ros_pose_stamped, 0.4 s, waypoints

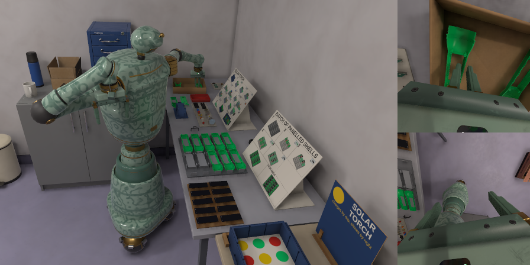R 237 -363 317, 1 1 -100, -43 -90 -1, 110. L -48 797 35, 0 1 -100, -80 -59 -1, 14. Base. Camera 1071 -1107 895, -42 75 -51, 85 52 6
right_pose: {position: {x: 0.2374, y: -0.3633, z: 0.3171}, orientation: {x: -0.975, y: 0.220, z: -0.006, w: 0.005}}
right_gripper: {position: 0.1100}
left_pose: {position: {x: -0.0481, y: 0.7974, z: 0.0354}, orientation: {x: -0.893, y: 0.451, z: 0.003, w: 0.007}}
left_gripper: {position: 0.0140}
base: {forward: 0.0000, left: 0.0000, turn_left: 0.000}

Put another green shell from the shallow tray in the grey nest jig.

right_pose: {position: {x: 0.2375, y: -0.3635, z: 0.3170}, orientation: {x: -0.975, y: 0.220, z: -0.006, w: 0.005}}
left_pose: {position: {x: -0.0480, y: 0.7976, z: 0.0281}, orientation: {x: -0.893, y: 0.450, z: 0.005, w: 0.006}}
